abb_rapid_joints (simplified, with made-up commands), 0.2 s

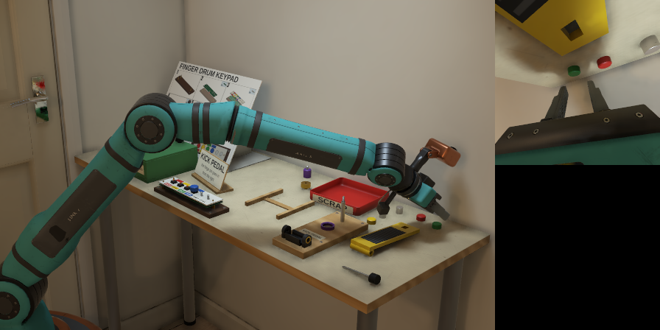R joints 51 36 69 35 35 -48, 791 -794 45, 67 -31 -67, 42 91 0, 38. Base. Camera -677 -1452 737, 71 62 -35, 66 -75 -1
MoveAbsJ [51.3,35.6,69.2,35.0,35.4,-48.0], v10, fine, tool0;
g_MoveTo 38.1;
Set_base [0.0,0.0,0.0];

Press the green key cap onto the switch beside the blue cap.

MoveAbsJ [51.3,36.0,70.8,36.7,33.7,-50.1], v100, fine, tool0;
Set_base [0.2,0.0,0.0];
